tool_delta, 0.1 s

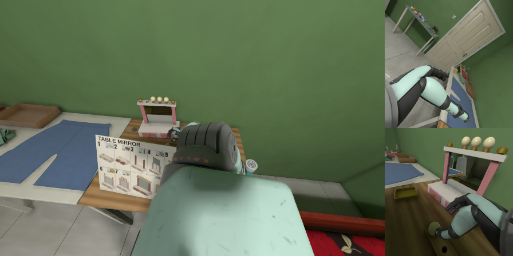R -110 620 520, -53 82 -23, -40 0 92, 45, tips 13 11 104, 18 68 105, 3 68 105. L -405 360 -122, -32 -1 95, 91 -29 31, 81, tips 13 10 103, 18 -89 104, 3 -89 105. Base. Head -80 45. Camera 722, 3 71 71, 100 -5 0

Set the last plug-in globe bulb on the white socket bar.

R487498509501500498501t500500500i500500500m500500500 L500500500 B500500500 E500500
